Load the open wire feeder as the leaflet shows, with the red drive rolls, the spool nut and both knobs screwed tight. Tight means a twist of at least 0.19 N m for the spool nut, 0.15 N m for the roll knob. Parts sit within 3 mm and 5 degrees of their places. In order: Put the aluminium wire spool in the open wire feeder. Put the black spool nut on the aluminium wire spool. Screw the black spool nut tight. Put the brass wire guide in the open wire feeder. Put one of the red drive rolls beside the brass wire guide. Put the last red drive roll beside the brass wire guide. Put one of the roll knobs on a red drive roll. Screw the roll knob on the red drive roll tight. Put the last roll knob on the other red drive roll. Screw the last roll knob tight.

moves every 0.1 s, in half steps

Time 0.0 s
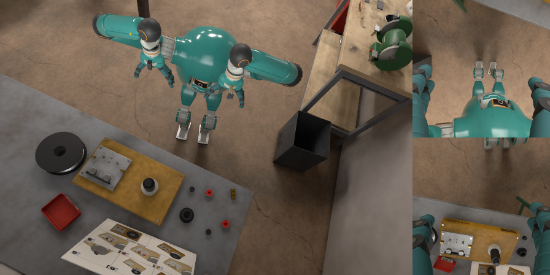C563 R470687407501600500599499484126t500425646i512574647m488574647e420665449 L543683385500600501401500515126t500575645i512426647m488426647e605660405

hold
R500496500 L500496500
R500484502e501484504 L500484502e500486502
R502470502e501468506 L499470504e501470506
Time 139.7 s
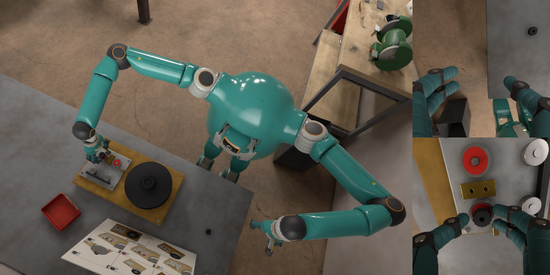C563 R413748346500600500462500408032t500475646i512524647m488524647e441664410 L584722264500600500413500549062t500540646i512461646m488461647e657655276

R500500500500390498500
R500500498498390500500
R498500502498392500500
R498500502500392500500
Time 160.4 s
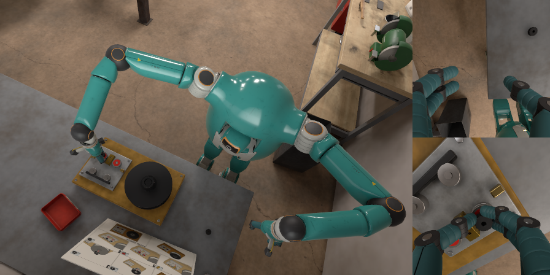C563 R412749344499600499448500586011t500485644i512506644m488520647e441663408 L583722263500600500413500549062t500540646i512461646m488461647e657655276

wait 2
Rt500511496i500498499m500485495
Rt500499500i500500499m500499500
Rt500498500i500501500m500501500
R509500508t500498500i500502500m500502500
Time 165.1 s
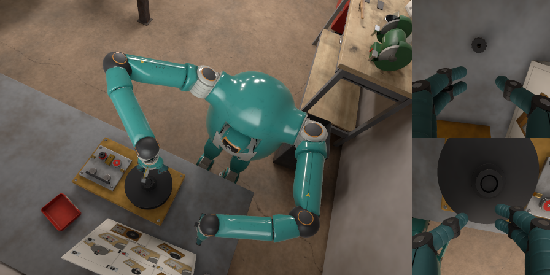C563 R474722321500600500401500516036t500473646i512526647m488526647e445652388 L531759268500600500472500404037t500527645i512473646m488473646e600675269

L536512492t500496499i500503499m500503499
L540516491t500501500i500499500m500499500
L536526494t500501501i500500501m500500501
L527534495t500501501
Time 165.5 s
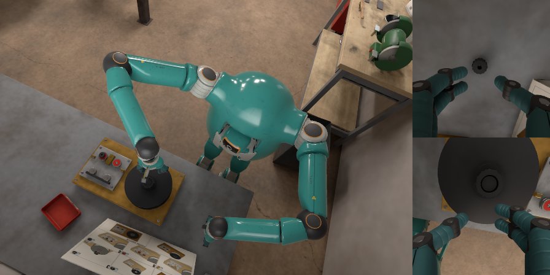C563 R475722321500600500401500516036t500473646i512526647m488526647e445652388 L539764266499600500472500404037t500527645i512473647m488474647e607676267

L517536497
L504532499
L500524500
L500516500
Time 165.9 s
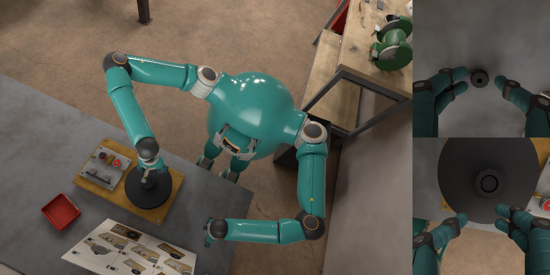C563 R474722321500600500401500516036t500473646i512526647m488526647e445652388 L540770266500600500472500404036t500527646i512474647m488474647e607680267

L500508500
hold
hold
Lt500495500i500505500m500505500
Li500506500m500506500
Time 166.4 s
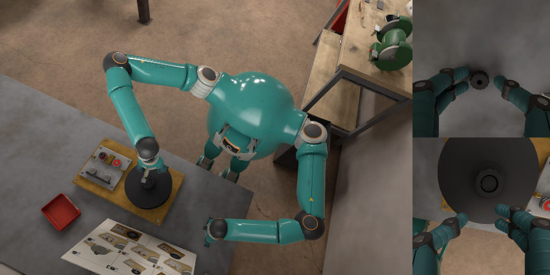C563 R474722321500600500401500516036t500473646i512526647m488526647e445652388 L540771266500600500472500404031t500525646i512476647m488476647e607680267

Lt500495500i500506500m500506500
Lt500495500i500506500m500506500
Lt500495500i500506500m500506500
Lt500495500i500506500m500506500
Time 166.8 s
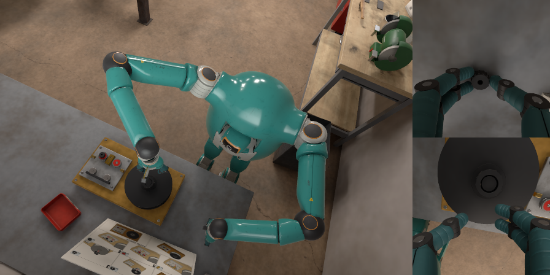C563 R475722321500600500401500516036t500473646i512526647m488526647e445652388 L540771266500600500472500404020t500519646i512483647m488483647e607680267

Lt500499500i500503500m500503500
Lt500491496i500507497m500508497
Lt500481492i500514494m500514494
Lt500475487i500519491m500519491
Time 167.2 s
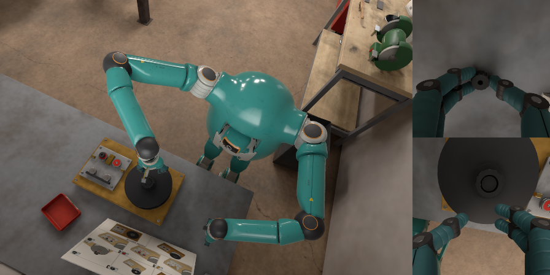C563 R475722321500600500401500516036t500473646i512526647m488526647e445652388 L540771266500600500472500404016t500518645i512484647m488485647e607680267

L500496500t500476488i500518492
L500482498i500519492m500519492
L500462498500496500500t500477489
L501440496500480500500e506458501
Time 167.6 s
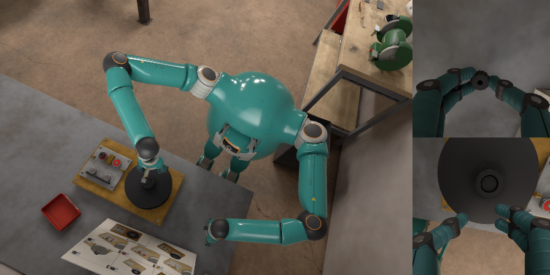C563 R475722321500600500401500516036t500473646i512526647m488526647e445652388 L540765265500600500475500403015t500517645i512485646m488485647e608678267

L501424496500462500500
L501410494500446498500
L501408496502434498500
L501402494500430500500
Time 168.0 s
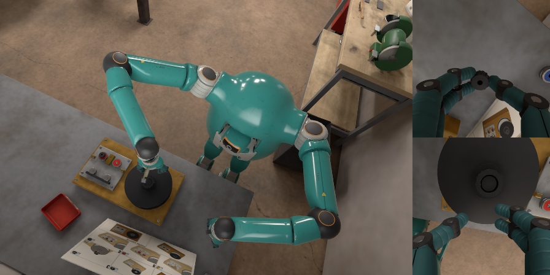C563 R474722321500600500401500516036t500473646i512526647m488526647e445652388 L540745264500600500519500402015t500517645i512485646m488485647e611666268

L501404494500428500500
L503416496500430500500
L501430496502430500500
L501448496502428500500
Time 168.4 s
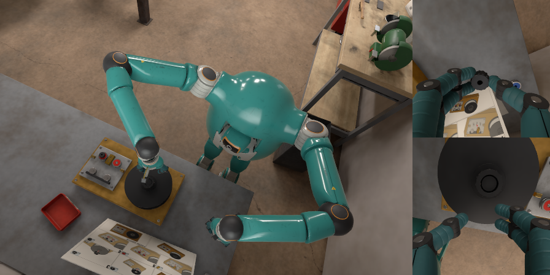C563 R475722321500600500401500516036t500473646i512526647m488526647e445652388 L540727263500600500567500426015t500517645i512485646m488485647e613655270

L500466498500434500500
L500482498500460500500
L500494500500486500500
hold
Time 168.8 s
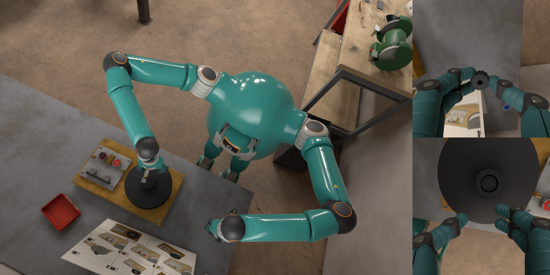C563 R475722321500600500401500516036t500473646i512526647m488526647e445652388 L541724263500600500584500445015t500517645i512485646m488485647e613652271

hold
hold
B500499500
B500496499
B499492498
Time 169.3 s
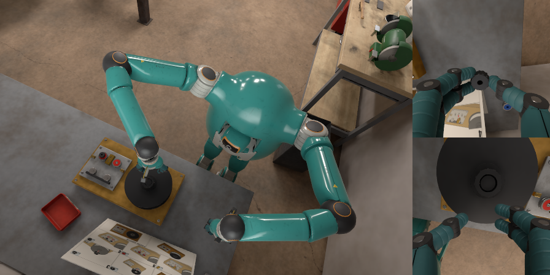C563 R474722321500600500401500516036t500473646i512526647m488526647e444652388 L540724263500600500583500444015t500517645i512485646m488485647e612652271

B499489498
L498500502 B499487498
B499485497
B498482496
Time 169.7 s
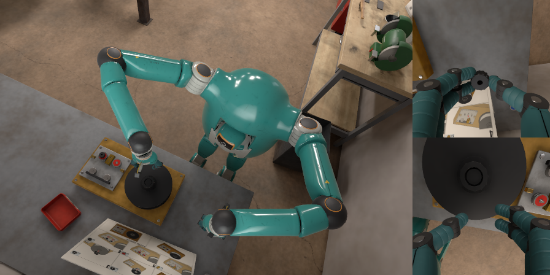C563 R468722326500600500401500517036t500473646i512526647m488526647e439652392 L533724267500600500583500444015t500517645i512485646m488485647e607652274

B498479496
B498476495
B498474495
B498472495
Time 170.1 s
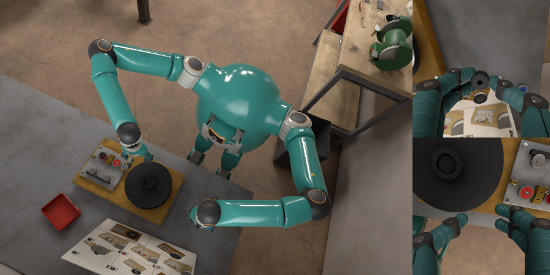C563 R458722333500600500402500518036t500473646i512526647m488526647e431652400 L522724274500600500582500443015t500517645i512485646m488485647e596652279

B497470494
B497469493
B497467493
B497465493
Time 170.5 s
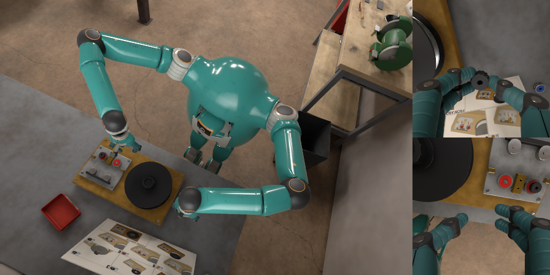C563 R445722344500600500402500520036t500473646i512526647m488526647e419652410 L508724283500600500581500441015t500517645i512485646m488485647e583652286

B497464493
B497463493
B497462493
B496462493
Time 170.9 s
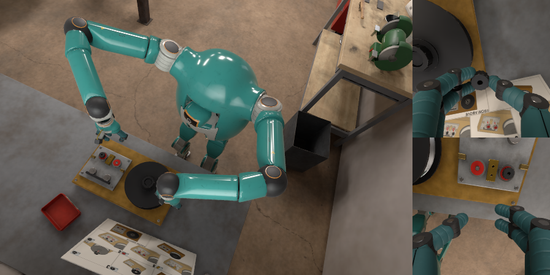C563 R430722355500600500402500522036t500473646i512526647m488526647e406652423 L492724293500600500579500439015t500517645i512485646m488485647e567652295

B496461492
B496461492
B497461492
B497462492
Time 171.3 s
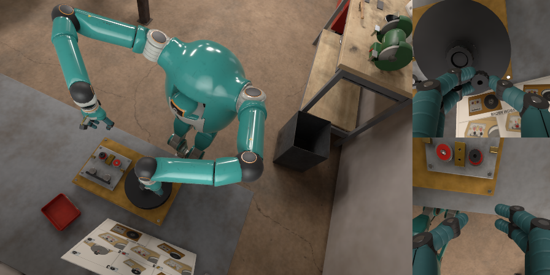C563 R415722369500600500403500525036t500473646i512526647m488526647e393652436 L475724305500600500578500437015t500517645i512485646m488485647e550652305

B497462493
B497463493
B497464493
B496465493
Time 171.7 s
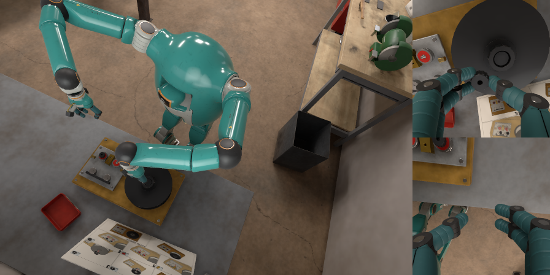C563 R400722381500600500404500527036t500473646i512526647m488526647e380652449 L459724316500600500576500435015t500517645i512485646m488485647e534652314

B497467493
B497468493
B497470494
B498472495
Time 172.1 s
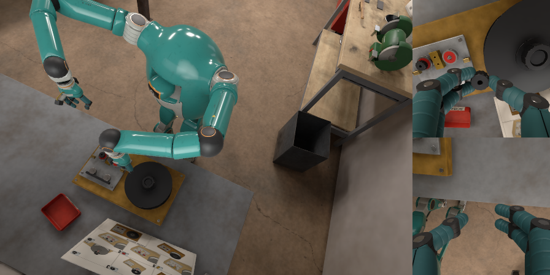C563 R389722392500600500404500529036t500473646i512526647m488526647e370652461 L446724326500600500575500434015t500517645i512485646m488485647e521652323

B498474495
B498476495
B498478496
B498481496
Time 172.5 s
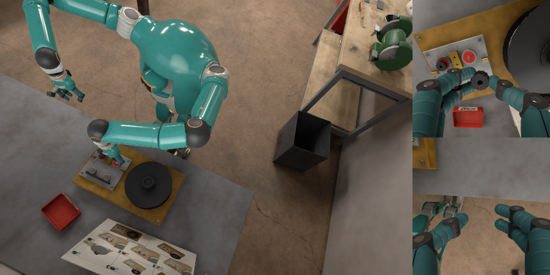C563 R380722401500600500405500530036t500473646i512526647m488526647e361652470 L437724333500600500574500433015t500517645i512485646m488485647e511652330

B498484497
B499487497
B500490498
B500492499
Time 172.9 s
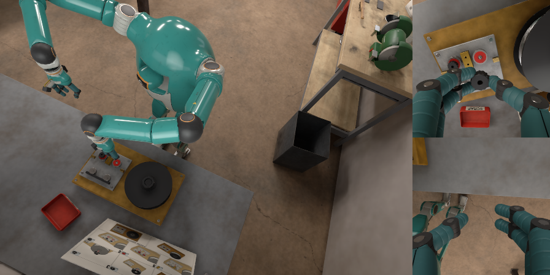C563 R376722405500600500405500531036t500473646i512526647m488526647e357652475 L432724337500600500574500432015t500517645i512485646m488485647e505652333

hold
B499498499
hold
hold
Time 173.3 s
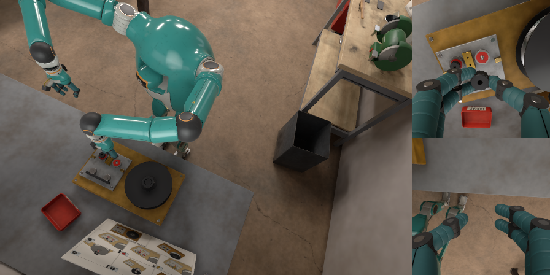C563 R375722406500600500405500531036t500473646i512526647m488526647e356652476 L431724338500600500574500432015t500517645i512485646m488485647e504652334

hold
hold
L500516500
L502532498
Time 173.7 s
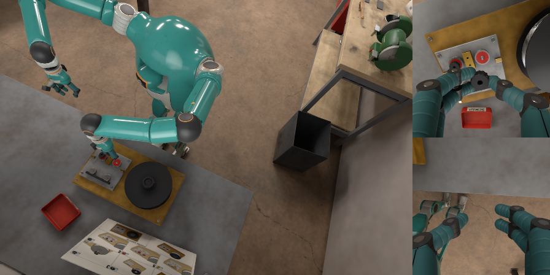C563 R375722406500600500405500531036t500473646i512526647m488526647e356651476 L431727338500600500573500432015t500517645i512485646m488485647e504653334

L502548498
L503558496500498500500
L503560496
L502552498
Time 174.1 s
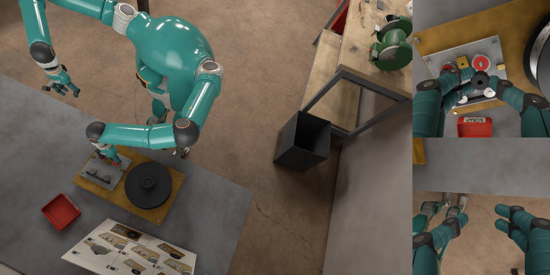C563 R375722406500600500405500531036t500473646i512526647m488526647e356652476 L432739337500600500574500433015t500517645i512485646m488485647e503659333

L502540498
L500528498
L500514500
hold
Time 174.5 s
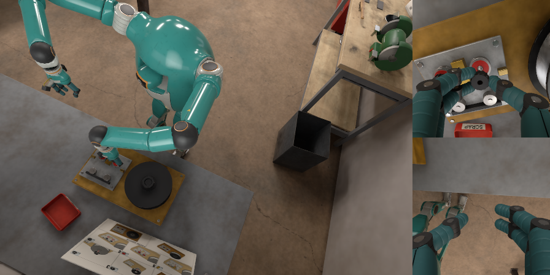C563 R375722406500600500405500531036t500473646i512526647m488526647e356652476 L432744337500600500574500433015t500517645i512485646m488485647e502662332

L500500500
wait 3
Lt500478490m500520491
hold
hold
L498506500
L498514500
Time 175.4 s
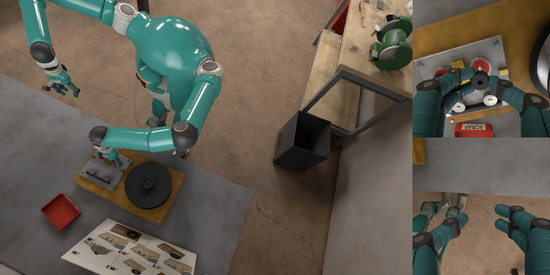C563 R375722406500600500405500531036t500473646i512526647m488526647e356652476 L432745337500600500574500433015t500517645i512485646m488485647e502662332

L500516500
L502514500
L502510500
L502508500
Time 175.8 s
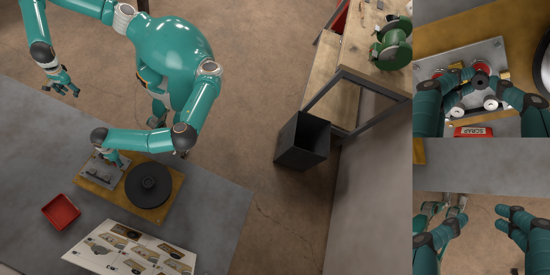C563 R375722406500600500405500531036t500473646i512526647m488526647e356652476 L432748337500600500574500433015t500517645i512485646m488485647e502664332

L500506500
L500506500
L498506498
L498506498
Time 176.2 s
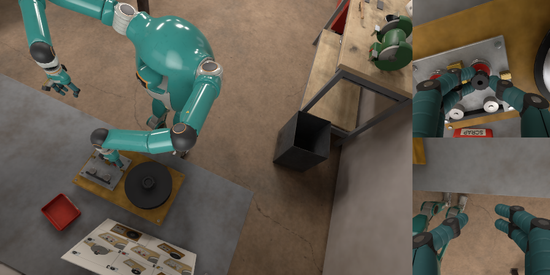C563 R375722406500600500405500531036t500473646i512526647m488526647e356652476 L432749337500600500574500433015t500517645i512485646m488485647e502665332

L498506500
L498508500
hold
hold
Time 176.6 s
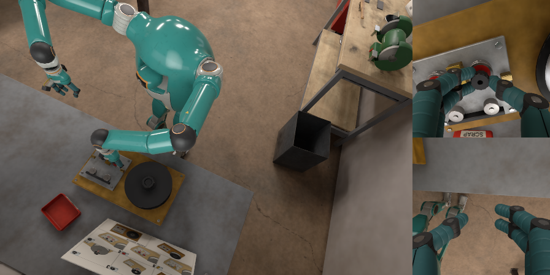C563 R375722406500600500405500531036t500473646i512526647m488526647e356652476 L432750337500600500574500433015t500517645i512485646m488485646e501666332

hold
L498502498
L498506498
L498506498
L498506498
